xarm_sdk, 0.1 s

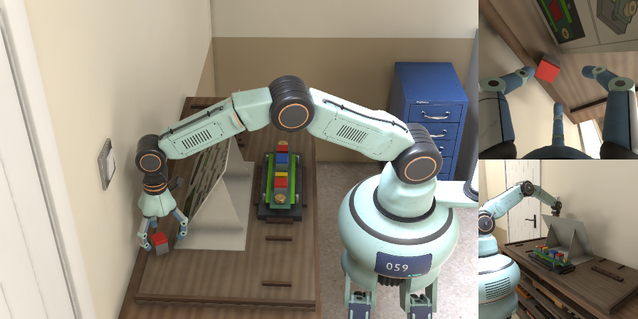R 125 -640 89, 0 -1 -100, 85 52 0, 84, tips 0 -50 146, 44 25 146, -44 25 146. Base. Camera 1344 -292 1165, -82 -9 -56, -9 100 -3
arm.set_servo_cartesian([125.5, -639.8, 89.1, -179.9, 0.7, 121.3])
arm.set_gripper_position(505)
arm.move_thumb(0.0, -50.2, 146.4)
arm.move_index(43.7, 24.8, 146.5)
arm.move_middle(-43.6, 24.8, 146.2)
base.move(0.0, 0.0, 0.0)

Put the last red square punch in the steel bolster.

arm.set_servo_cartesian([122.0, -640.7, 82.1, -179.7, 0.8, 121.3])
arm.set_gripper_position(508)
arm.move_thumb(0.0, -50.4, 146.4)
arm.move_index(44.0, 24.9, 146.5)
arm.move_middle(-43.9, 24.9, 146.2)
base.move(-0.1, 0.0, 0.0)
